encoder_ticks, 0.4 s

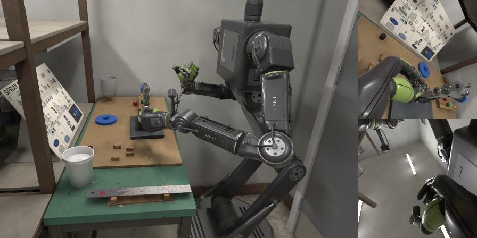R joints -24 13 -10 130 -45 57 -35, 289 -52 306, 64 30 70, -51 85 10, 5, tips 18 33 106, 18 62 108, 7 44 74, -10 40 66, -21 39 59. L joints 7 42 -37 118 50 -19 85, 420 40 143, 7 -99 -12, -96 -10 26, 0, tips 15 -39 124, 23 -54 125, 6 -53 125, -10 -42 59, -22 -41 53. Torso joints 454. Base. Camera 479 1005 534, -17 -90 -40, -98 17 4
1772,2193,1932,3524,1535,2699,1645,5,18,33,106,18,62,108,7,44,74,-10,40,66,-21,39,59,2129,2526,1629,3386,2617,1827,3017,0,15,-39,124,23,-54,125,6,-53,125,-10,-42,59,-22,-41,53,454,0,0,2048

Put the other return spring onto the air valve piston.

1772,2193,1932,3524,1535,2699,1645,5,18,33,106,18,62,108,7,44,74,-10,40,66,-21,39,60,2104,2480,1639,3381,2606,1852,3027,0,13,-44,123,23,-53,125,6,-50,123,-11,-42,58,-21,-41,53,454,0,0,2048
